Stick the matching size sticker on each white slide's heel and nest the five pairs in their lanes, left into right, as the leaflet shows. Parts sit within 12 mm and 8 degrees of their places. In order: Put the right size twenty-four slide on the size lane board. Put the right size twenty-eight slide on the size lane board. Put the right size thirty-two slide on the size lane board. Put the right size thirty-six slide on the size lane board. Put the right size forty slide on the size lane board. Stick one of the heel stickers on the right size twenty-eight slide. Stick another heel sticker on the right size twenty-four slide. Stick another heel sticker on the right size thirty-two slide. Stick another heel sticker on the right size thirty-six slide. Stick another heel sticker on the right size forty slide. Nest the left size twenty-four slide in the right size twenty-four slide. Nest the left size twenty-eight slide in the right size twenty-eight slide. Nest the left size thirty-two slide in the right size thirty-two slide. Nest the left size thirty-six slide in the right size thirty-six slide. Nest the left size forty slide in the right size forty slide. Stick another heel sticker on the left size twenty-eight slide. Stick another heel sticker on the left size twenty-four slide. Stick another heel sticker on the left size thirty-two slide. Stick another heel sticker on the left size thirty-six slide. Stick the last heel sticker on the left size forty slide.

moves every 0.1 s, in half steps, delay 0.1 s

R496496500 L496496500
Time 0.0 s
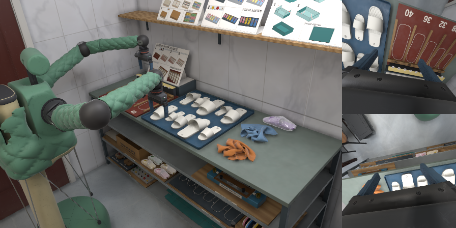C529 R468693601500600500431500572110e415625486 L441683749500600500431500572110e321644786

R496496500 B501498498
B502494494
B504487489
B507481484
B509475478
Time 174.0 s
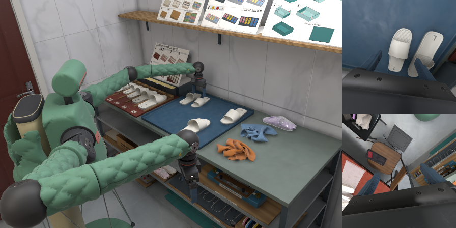C529 R501693449500600500478500597110e397625378 L536737744500600500428500569089e409684743

L496498502
L494498504
hold
hold
hold
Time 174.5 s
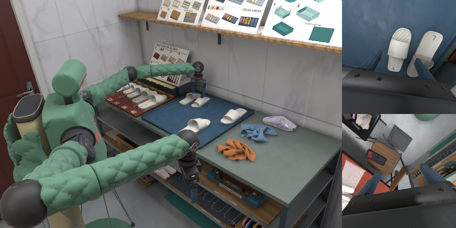C529 R501693450500600500478500597110e397625378 L535737744500600500428500569089e409684743

L498524502
L498550504
L498556504
L498550502
L498546502
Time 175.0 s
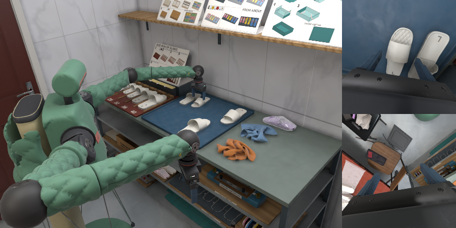C529 R502693450500600500478500597110e397625378 L536746745499600500428500569089e409687743

L498540500
L498520500
hold
hold
L498496500502502500494
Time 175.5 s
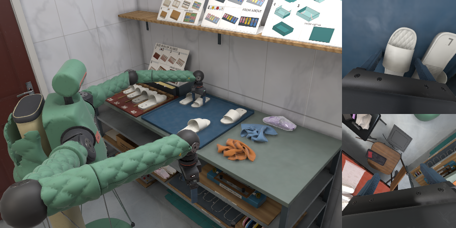C529 R502693450500600500478500597110e397625378 L536754745500600500428500569089e409690743

hold
L498498500500500500500
L498498500500500498494
L498498500500500498494
L496496500500500500494
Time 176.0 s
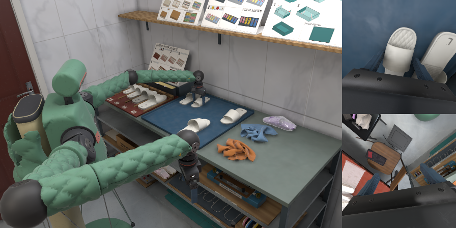C529 R502693450500600500478500597110e397625378 L536754745500600501428500570077e409690743

L496496500500500500494
L498498500500500500494
hold
hold
L498498500500500500494
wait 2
L498464500
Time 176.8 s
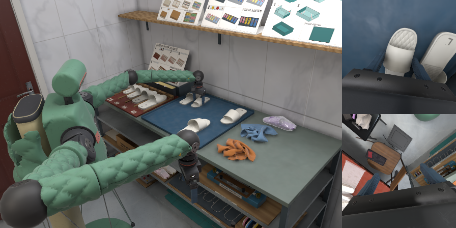C529 R502693450500600500478500597110e397625378 L535754745500600500428500569072e409690743

L498426500
L496392500e506462498
L486374497500498500500e504454500
Re518504499 L450386493500492500500
L410420491500484500500e434478528
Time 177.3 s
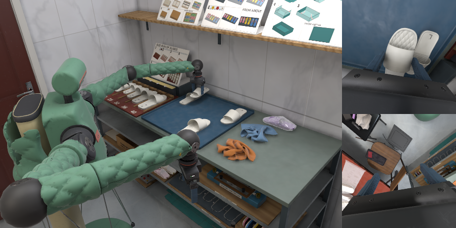C529 R502692450500600500478500597110e397624378 L533730745500600501427500568072e407682744

L380456497498474500500e400486536
L366480504498464502500
L364498524498450502500
L367500544498436502500
L370500558498426500500
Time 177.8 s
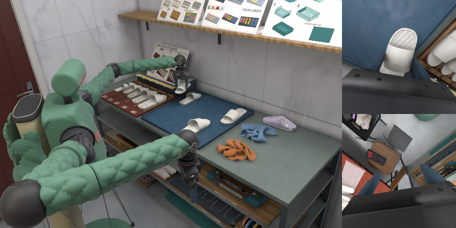C529 R501692450500600500478500597110e397625378 L497722748500600501406500533072e371679754

L376498563498424500500
L374498567500422500500
L376498565500422502500
L378496563500422502500
L380496563500422500500
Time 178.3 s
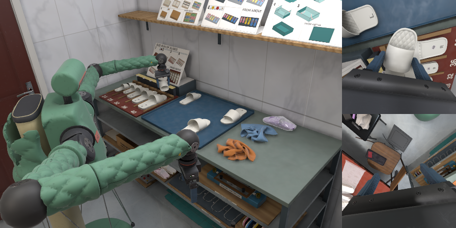C529 R501692450500600500478500597110e398625378 L466722764500600500405500467072e344678755

L378496563500422500500
L376494565500422500500
L380494563500424500500e407496478
L380496563500424500500e413502475
L378496565500422500500
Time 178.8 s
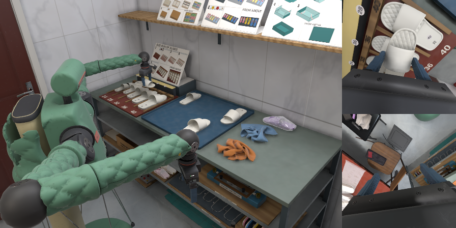C529 R501692450500600500478500597110e398625378 L429722784500600500459500409072e309676747

L380494563500422500500
L378494563500422502500
L380494563502424502500e432496468
L380496563502424500500e438500468
L380502565500424500500e442502468
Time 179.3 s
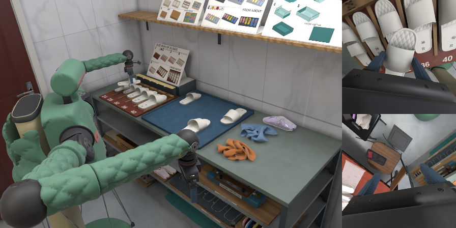C529 R501692450500600500478500597110e398625378 L400722800500600500525500403072e292675740

L400526556500434500500e461498478
L425552548502448502500e475496484
L460576532502470502500e492506496
L491584517502488500500
L504578508
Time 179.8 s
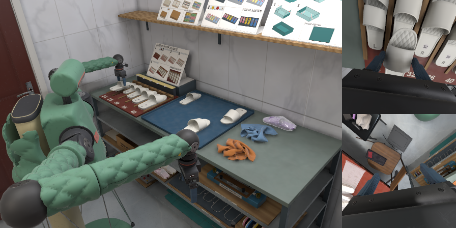C529 R501692450500600500478500597110e399626378 L380735812500600500567500425072e281675734

L504562504
L502532502500500498500
hold
hold
hold
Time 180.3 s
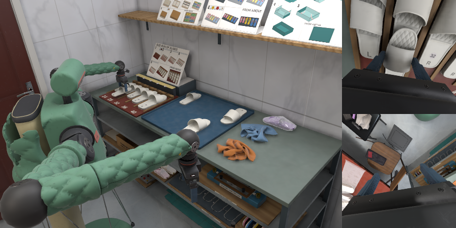C529 R501692450500600500477500597110e399626378 L380747814500600500567500426072e283675735

hold
hold
L500496496
L502496494
hold
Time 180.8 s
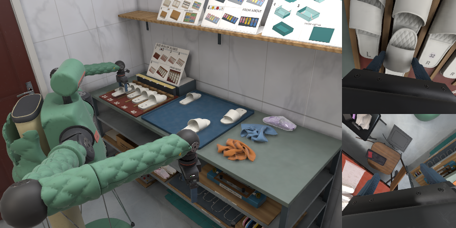C529 R501692450500600500478500597110e399626378 L381747814500600500567500426072e283675735

hold
hold
L511504511e521508513
L525510524e535510520
L531508526e541506522
L527502524e537504520
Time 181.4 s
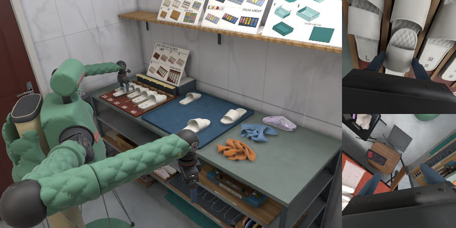C529 R501692450500600500478500597110e399625378 L384748816500600500567500426072e287676737

L523500519e531504516
L519500515
L510498509
L504496502500500500510
L498496498500500500509
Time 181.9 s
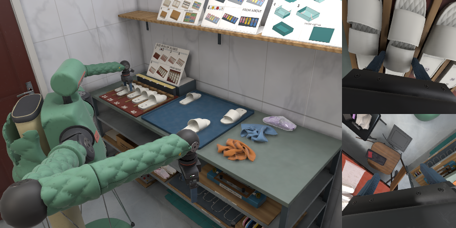C529 R501692450500600500477500597110e399625378 L390750821500600500567500426072e294677741

hold
L498496498
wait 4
L496496498
hold
hold
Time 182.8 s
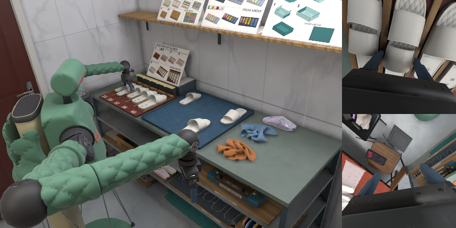C529 R501692450500600500478500597110e399625378 L389750821500600500567500426081e294677741

hold
L498464498
L500430498
L504400492e500500500
L517386483500500500516e506504502
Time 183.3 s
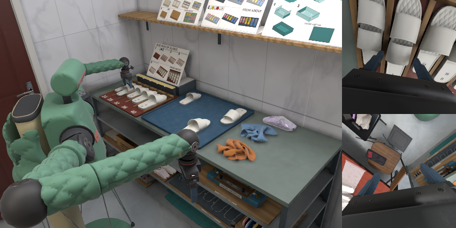C529 R501692450500600500478500597110e398626378 L390737821500600500567500426081e293676741

L548404461e523500511
L580436441500498502500e539500518
L597468428e547502521
L605488420e553504523
L603496422
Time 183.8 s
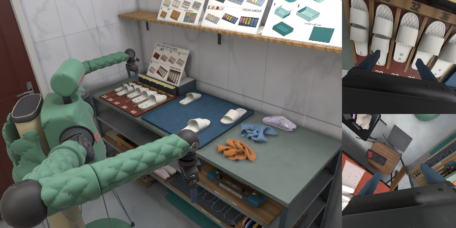C529 R502693450500600500477500597110e399626378 L411723806499600500568501427097e302677745

L605496420
L601498420
L603496420
L603496422500498498500
L605496418
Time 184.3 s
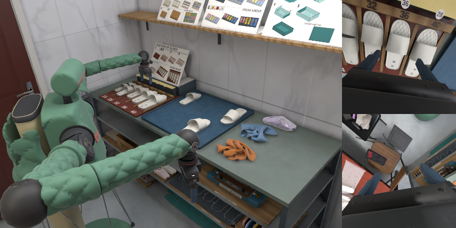C529 R501692450500600500478500597110e398625378 L441723785500600500568500427097e320676751

L601496422
L603496422500500500500
L603496422
L609496422
Re510504501 L614496439e618502505
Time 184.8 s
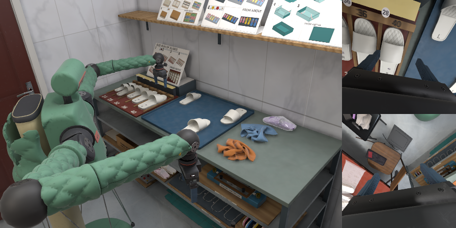C529 R501693450500600500478500597110e398625378 L470723764500600500569500427097e345678755

L621498455e628500500
L625494481500498498500e633500494
L626498506e637502488
L622498529
L616502545
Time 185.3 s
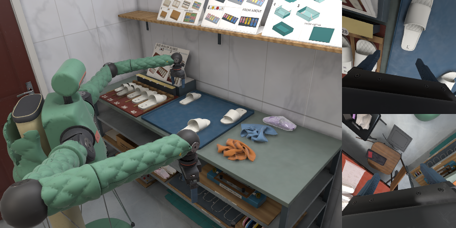C529 R502693450500600500477500597110e398625378 L501723761500600500569500428097e372678754

L605520548
L590544543
L550556529
L519552513
L500530506
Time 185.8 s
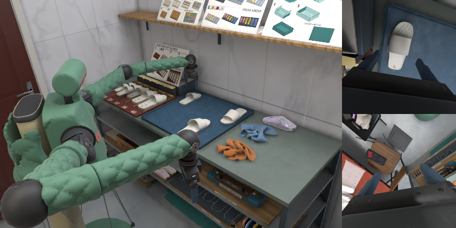C529 R502693450500600500477500597110e397625378 L524734771499600500569500428097e399682747

hold
hold
hold
hold
hold
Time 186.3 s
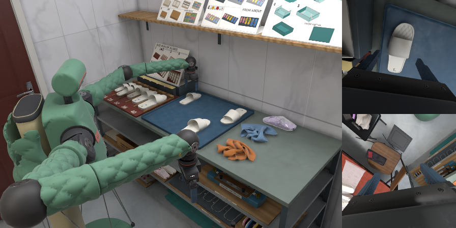C529 R501693450500600500478500597110e397625378 L524735771500600500569500428097e399683747

L498498502
hold
hold
hold
L498526498
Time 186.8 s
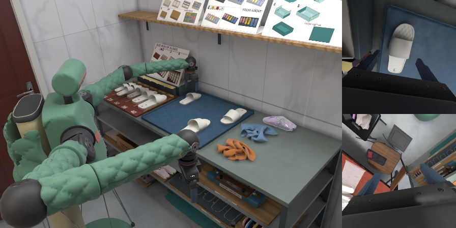C529 R501693450500600500478500597110e397625378 L524736771500600500569500428097e399683747

L500554498
L502562498e519520491
Re514504501 L500554500500498500500e519516489
L498550500e516518493
L496540500500500500500e514522493
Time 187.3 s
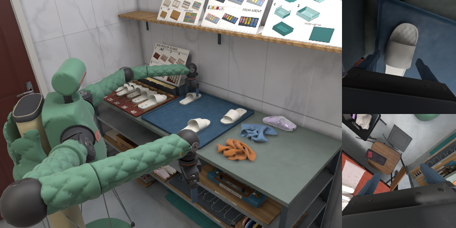C529 R501693450500600500477500597110e397625378 L525751771500600500570500429097e400687747

L498520498e514512493
Le514504495
hold
L498494500500500500492
hold
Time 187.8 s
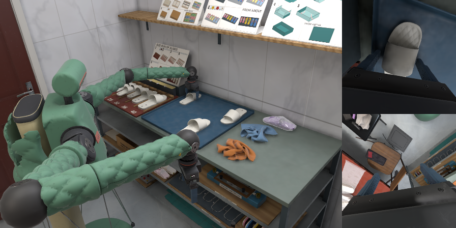C529 R501693450500600500478500597110e397625378 L525754771499600500570500428090e401688746

L498496500500500500492
hold
L498496500500500500492
hold
hold
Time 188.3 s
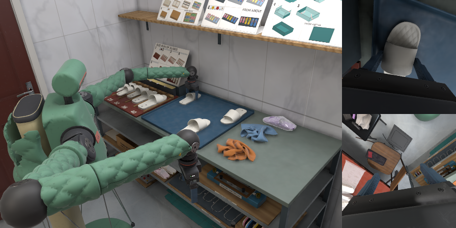C529 R501693450500600500478500597110e397625378 L525754771499600500570500428083e401688746

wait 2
L498464498
L498428498
L496394498
L486380493
L455386479
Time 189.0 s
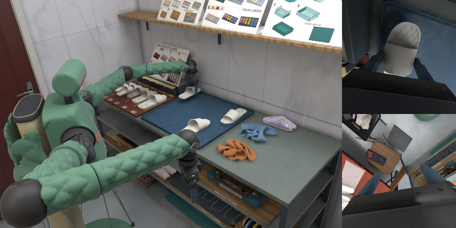C529 R501693450500600500478500597110e397625378 L524734771500600500570500428083e399682747

L422412463500500500500
L394450456
L378482455
L366498468e380498523
L367500486498502502500e381494515
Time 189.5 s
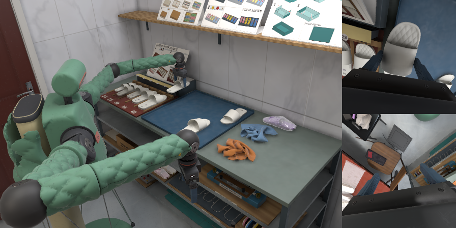C529 R501692450500600500478500597110e397625378 L499722761500600501570500428083e376679753

L363498506
L366498522
L370498534
L371498540
L367498542
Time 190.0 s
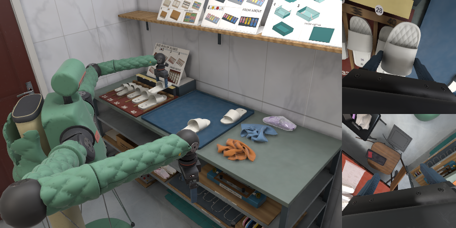C529 R501692450500600500478500597110e398625378 L463722766500600501569500428083e341678754

L369496540500502500500
L371494540e393498476
L371494540e396502470
L369496540e396500464
L369496540500502502500e404498462
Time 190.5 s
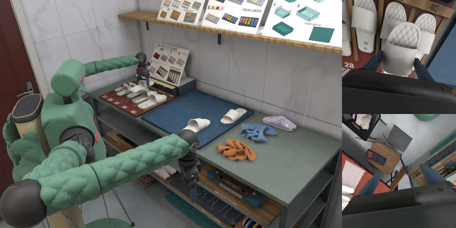C529 R501692450500600500478500597110e398625378 L424722778500600500568500427083e302676745

L371496540e408500458
L375500541e414500457
L394524536500500500500
L416550533
L455574523
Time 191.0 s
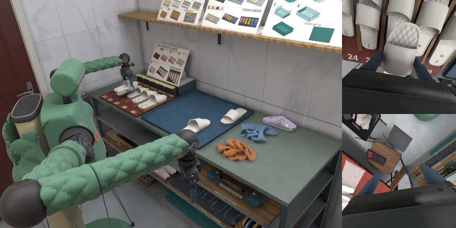C529 R501692450500600500478500597110e398625378 L396726788500600500568500426083e283676735

L487584515e500502500
L502576508e510506507
L504558504e510506507
L502530502
hold
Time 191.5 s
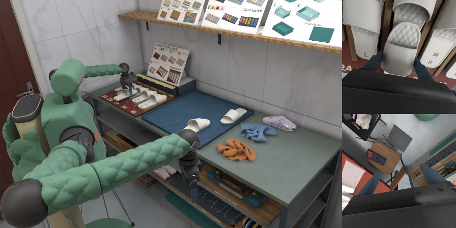C529 R502693450500600500477500597110e399625378 L393746792500600500568500426083e281676734

hold
hold
hold
hold
L500496496
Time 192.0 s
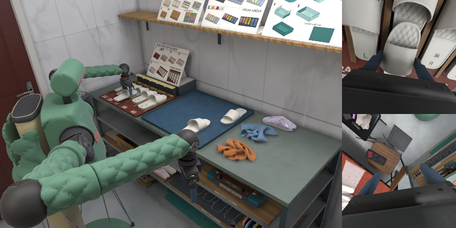C529 R501693450500600500478500597110e399625378 L393746792500600500568500426083e282676734

L500496496
hold
L500496498
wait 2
L513504511500502500500
L529512524
